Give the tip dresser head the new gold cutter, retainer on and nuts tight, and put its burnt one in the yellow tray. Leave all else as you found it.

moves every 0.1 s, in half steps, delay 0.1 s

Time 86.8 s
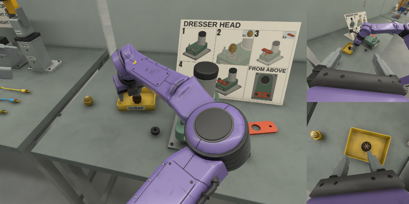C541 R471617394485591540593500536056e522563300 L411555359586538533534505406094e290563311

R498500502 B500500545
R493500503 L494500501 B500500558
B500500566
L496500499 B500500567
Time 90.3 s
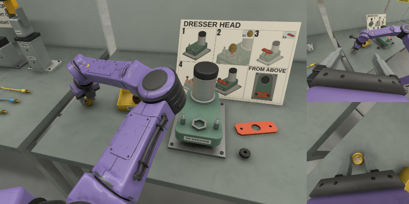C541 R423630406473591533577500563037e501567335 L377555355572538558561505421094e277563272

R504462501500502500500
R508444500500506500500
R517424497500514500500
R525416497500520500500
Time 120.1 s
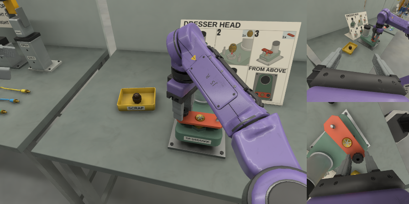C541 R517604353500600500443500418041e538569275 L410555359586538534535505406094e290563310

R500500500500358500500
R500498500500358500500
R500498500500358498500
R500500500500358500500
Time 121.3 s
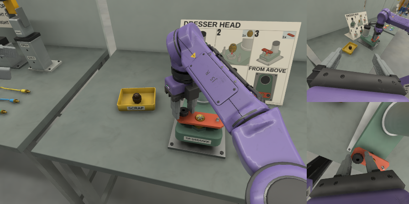C541 R517604353500600500581500559041e536564273 L410555359586538534535505406094e290563310

R500500500500360500500
R500500500500360500500
R500498500500358500500e500502502
R500498500498358500500
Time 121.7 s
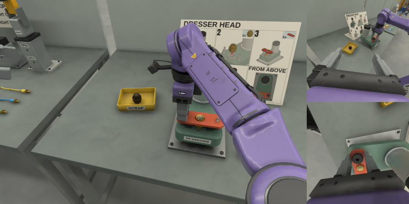C541 R517603353500600501504499600041e536564273 L410555359586538534535505406094e290563310

R500500500498366500500
R500500500500408500500
R500500500500464500485
R500500498500538500500
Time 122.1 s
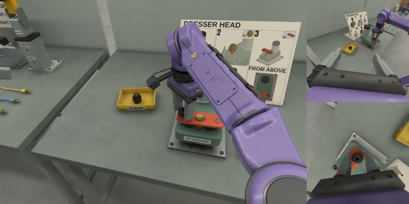C541 R517603353500600500446500584031e536564273 L410555359586538534535505406094e290563310

R500500500500596500500
R500500500500632500500
R500500500500642500495
R500500502500642500500
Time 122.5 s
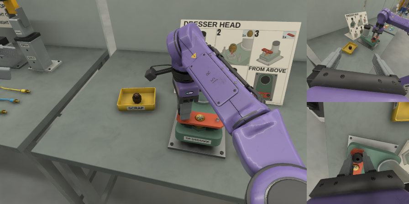C541 R517603353500600500501500600030e537565273 L410555359586538534535505406094e290563310

R500500502500642500500
R500500502500642500500
R500500502500642500500
R500500502500642500500
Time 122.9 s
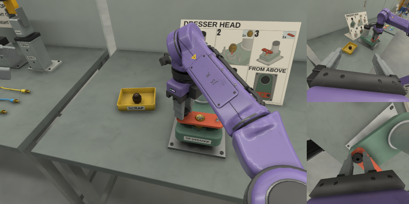C541 R517603353500600500585500552030e537567274 L410555359586538534535505406094e290563310

R500500502502642500500
R500500502502642500500
R500500502500642500500
R502500502500642500500
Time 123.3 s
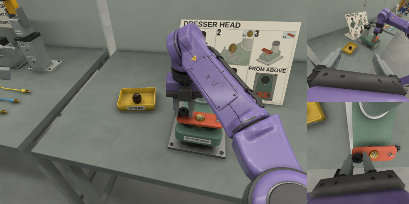C541 R517604353500600500594500466030e538569274 L410555359586538534535505406094e290563310

R502500502500642500500
R502500502500642500500e500500500
R502500502500642500500
R502500502500642498500e498492500
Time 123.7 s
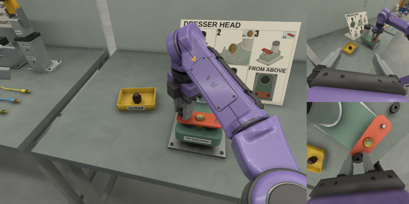C541 R516604353500600500532500405030e538570275 L410555359586538534535505406094e290563310

R502500502500642500500
R502500502500642500500
R502500502500642500500e500500500
R502500500500642500500
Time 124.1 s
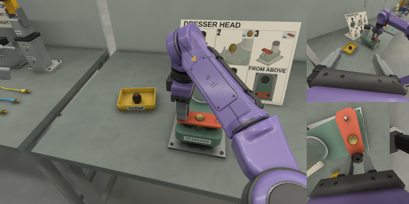C541 R517604353500600500445500416030e538570275 L410555359586538534535505406094e290563310

R502500500500642500500
R502500500500642500500
R500500500500634500500
R500500500500592500500
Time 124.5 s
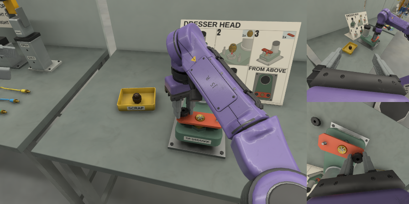C541 R517604353500600500401500490030e538571275 L410555359586538534535505406094e290563310

R500500500500544500500
hold
hold
hold
R500500500500450500514
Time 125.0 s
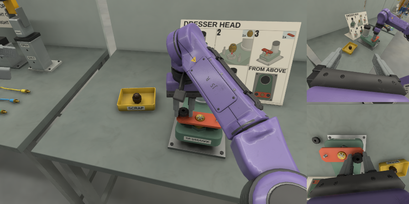C541 R517604353500600500400500509030e538572275 L410555359586538534535505406094e290563310

R500500500500400500510
R500500500500366500500
R500500500500360500500
R500500500500358498500
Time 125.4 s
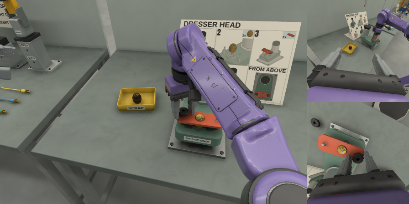C541 R517604353500600500413500451040e538570275 L410555359586538534535505406094e290563310

R500500500500358498500
R500500500500358500500
R500498500500358500500
R500500500500358500500
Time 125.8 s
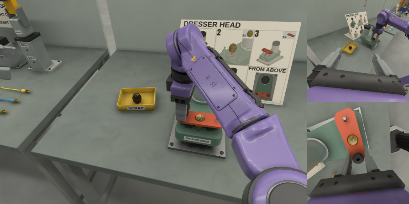C541 R517604353500600500484500401040e538569274 L410555359586538534535505406094e290563310

R500498500500358500500e495482495
R500500500500358500500
R500498500500358498500
R500500500500360498500
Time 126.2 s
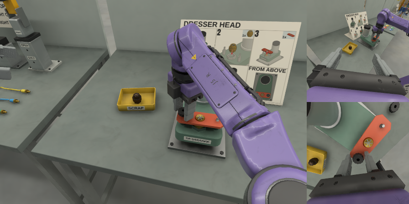C541 R517604353500600500568500426040e537566273 L410555359586538534535505406094e290563310

R500498500500358500500
R500500498500358500500
R500500500500358500500
R500500500500358500500e500500500
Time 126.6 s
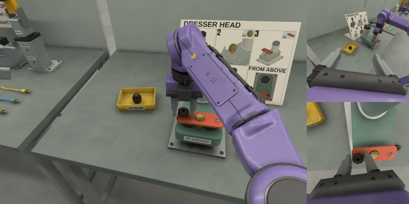C541 R517604353500600500600500496040e537565273 L410555359586538534535505406094e290563310

R500500500498358500500
R500500500500358500500
R500500500500358500500
R500498500500358500500e502504500
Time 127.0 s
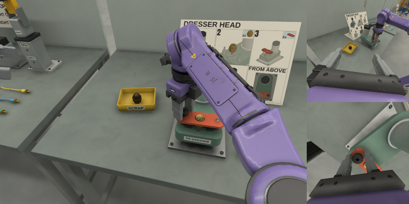C541 R517604353500600500557500582040e536564273 L410555359586538534535505406094e290563310

R500498498500360500500
R500500500498360500500
R500502500500366500500
R500500500500408500500
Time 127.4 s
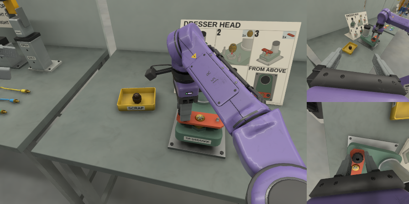C541 R517604353500600500482500598040e537564273 L410555359586538534535505406094e290563310

R500500500500464500486
R500498500500538500500
R500500500500596500500
R500500500500632500500
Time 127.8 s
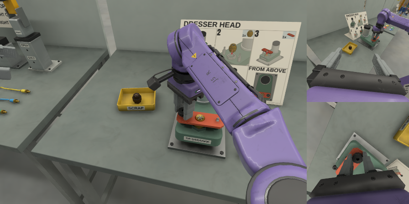C541 R517604353500600500459500591031e537564273 L410555359586538534535505406094e290563310

R500500500500642500495
R500500502500642500500
R500500502500642500500
R500500502500642500500
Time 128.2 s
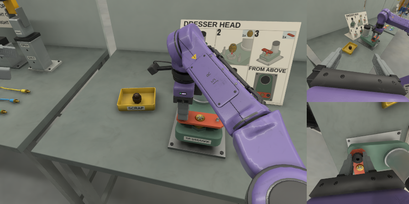C541 R517604353500600500534500594031e537566273 L410555359586538534535505406094e290563310

R500500502500642500500
R500500502500642500500
R500500502502642500500
R500500502502642500500
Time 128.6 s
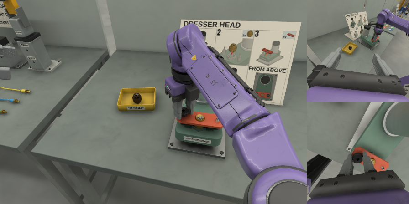C541 R517604353500600500595500532031e537567274 L410555359586538534535505406094e290563310

R500500502502642500500
R502500502500642500500
R502500502500642500500
R502500502500642500500
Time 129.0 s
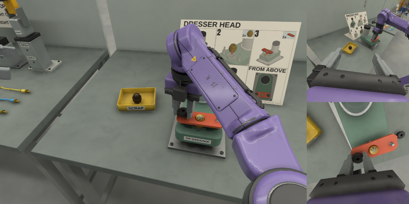C541 R517604353500600500577500436030e538570275 L410555359586538534535505406094e290563310

R502500502500642500500e500500500
R502500502500642500500
R502500502500642500500
R502500502500642500500e498496500
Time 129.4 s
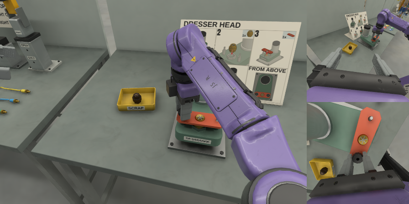C541 R516604353500600500509500400030e538570275 L410555359586538534535505406094e290563310

R502500502500642500500
R502500500500642500500
R502500500500642500500e500498498
R502500500500642500500
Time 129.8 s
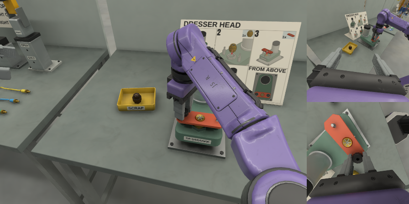C541 R517604353500600500428500431030e538570275 L410555359586538534535505406094e290563310

R502500500500634500500
R500500500500592500500
R500500500500544500500
hold
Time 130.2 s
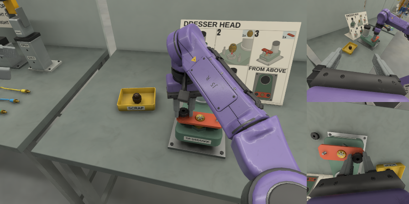C541 R517604353500600500400500504030e538571275 L410555359586538534535505406094e290563310

hold
hold
R500500500500450498515
R500500500500400500510
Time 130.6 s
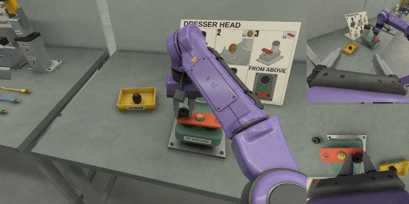C541 R517604353500600500400500508030e538571275 L410555359586538534535505406094e290563310

R500500500500364500500
R500500500500360500500
R500500500500358498500
R500498500500358498500
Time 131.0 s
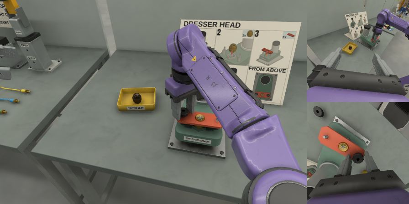C541 R517604353500600500419500442040e538569275 L410555359586538534535505406094e290563310

R500500500500358500500
R500500500500358500500
R500500500500358500500
R500498500500358498500
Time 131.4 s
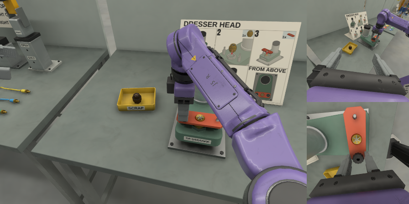C541 R517604353500600500495500400040e537568274 L410555359586538534535505406094e290563310

R500498498500358500500
R500500498500358500500
R500500500500358500500e495484495
R500500500500358498500
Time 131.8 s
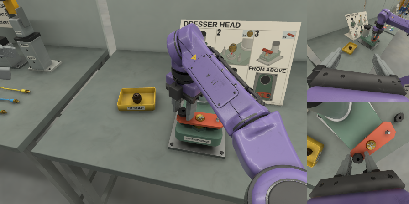C541 R517604353500600500575500434040e537566273 L410555359586538534535505406094e290563310

R500498500500358500500e498494500
R500500500500358500500
R500500500500360500500
R500500500500360500500
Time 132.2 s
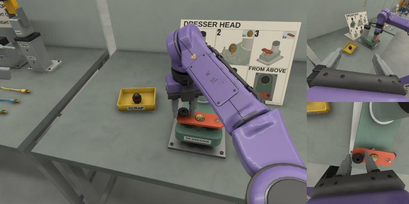C541 R517604353500600500596500529040e537565273 L410555359586538534535505406094e290563310

R500500500500358500500e502504502
R500500500500358500500
R500500500500358500500
R500500500500358500500
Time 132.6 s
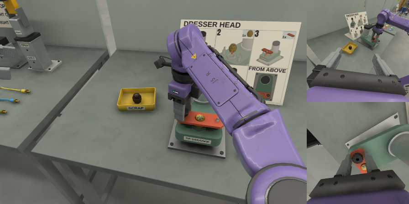C541 R517604353500600500537500593040e537565273 L410555359586538534535505406094e290563310

R500500500500358498500e500502502
R500500500500366498500
R500500500498408500500
R500498500498464500486
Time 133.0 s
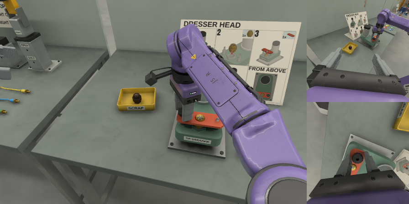C541 R517604353500600501453499588040e537565273 L410555359586538534535505406094e290563310

R500500500500540500500
R500500500500596500500
R498500500500630500500
R498500500500640500500
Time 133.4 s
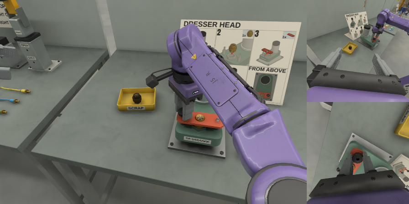C541 R517604353500600500469500595031e537565273 L410555359586538534535505406094e290563310

R498500500502644500495
R498500502502644500500
R500500502502642500500
R500500502502642500500
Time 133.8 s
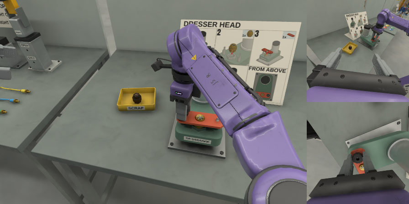C541 R517604353500600500554500584031e537567274 L410555359586538534535505406094e290563310

R500500502502642500500
R499500504500642500500
R499500504500642500500
R499500504500642500500
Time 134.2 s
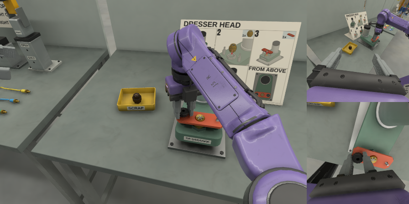C541 R517604353500600500599500510031e538569274 L410555359586538534535505406094e290563310

R501500504502644498500
R501500504502644498500e500500500
R502500502500642498500
R502500502500642500500
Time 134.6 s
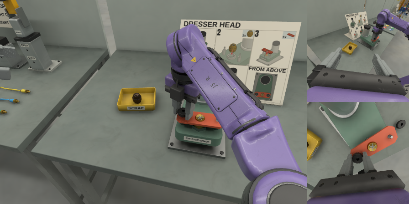C541 R517604353500600500561500421031e538570275 L410555359586538534535505406094e290563310

R502500502500642500500e500500500
R502500502500642500500
R502500502500642500500
R502500502500642500500e500500500
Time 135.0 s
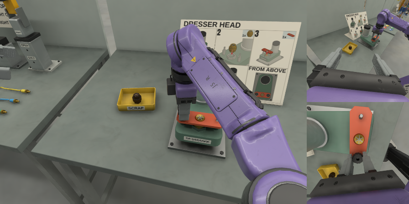C541 R517604353500600500487500401030e538570275 L410555359586538534535505406094e290563310

R502500502500642500500
R502500500500642500500
R500500500500642500500
R500500500500634500500
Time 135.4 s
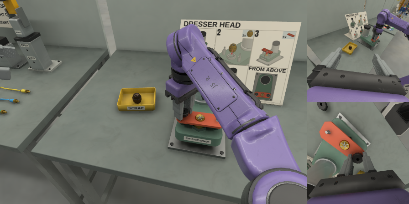C541 R517604353500600500415500448030e538571275 L410555359586538534535505406094e290563310

R500500500500592500500
R500500500500546500500
hold
hold
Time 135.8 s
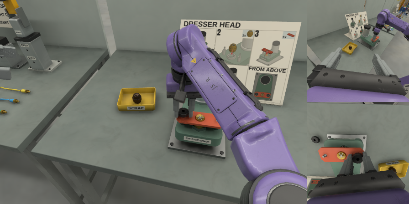C541 R517604353500600500400500509030e538572275 L410555359586538534535505406094e290563310

hold
R500500500500450500514
R500500500500400500510
R500500500500364500500
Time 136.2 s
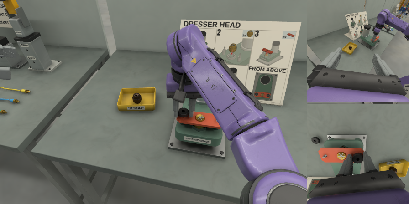C541 R517604353500600500400500503045e538572275 L410555359586538534535505406094e290563310

R500500500500358500500
R500500500500358500500
R500500500500358498500
R500498500500358498500
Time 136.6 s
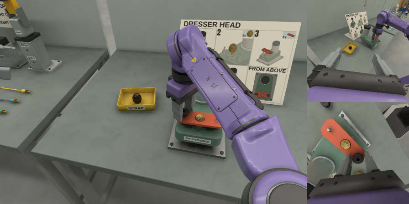C541 R517604353500600500443500418040e538570275 L410555359586538534535505406094e290563310

R500498500500358500500
R500500500500358500500
R500500500500358500500
R500500500500358500500
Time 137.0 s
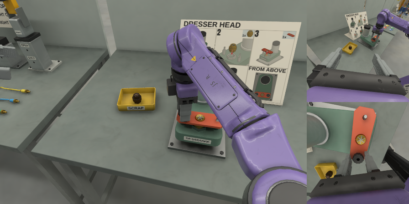C541 R517604353500600500529500404040e538568274 L410555359586538534535505406094e290563310

R500498500500358500500
R500500500500358500500e495484495
R500500500500358500500
R500500500500358500500
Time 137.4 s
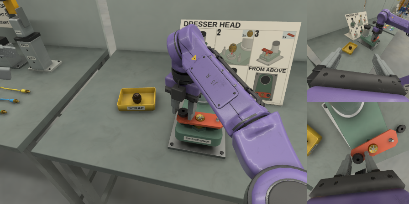C541 R517604353500600500593500463040e537566273 L410555359586538534535505406094e290563310

R500498500500360500500
R500500500500360500500
R500500500500358500500e502502500
R500500498500358500500
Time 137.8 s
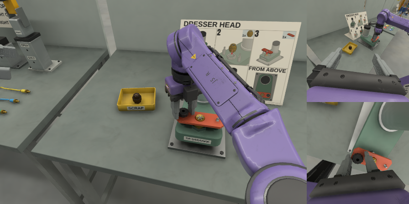C541 R517604353500600500587500549040e536564273 L410555359586538534535505406094e290563310

R500500498500358500500
R500500500500358500500e500502500
R500500500500358500500
R500500500500358500500
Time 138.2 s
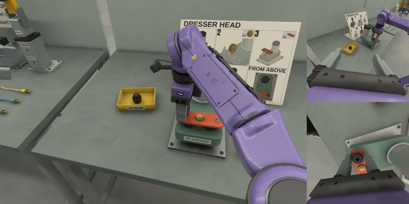C541 R517604353500600500526500596040e537565273 L410555359586538534535505406094e290563310

R500500500500366500500
R500498500500408500500
R500498500500464500460
R500500500500538500500
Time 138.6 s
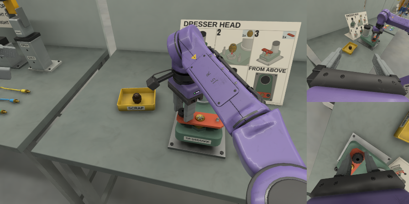C541 R517604353500600500448500586040e536564273 L410555359586538534535505406094e290563310

R500500500500596500500
R500500500500632500500
R500500500500642500500
R500500502500642500500
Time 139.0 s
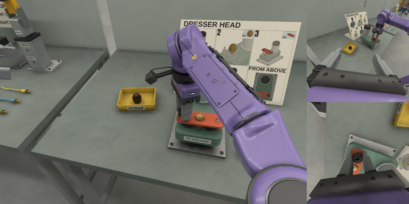C541 R517604353500600500490500599031e537565273 L410555359586538534535505406094e290563310

R500500502500642500500
R500500502500642500500
R500500502500642500500
R500500502500642500500
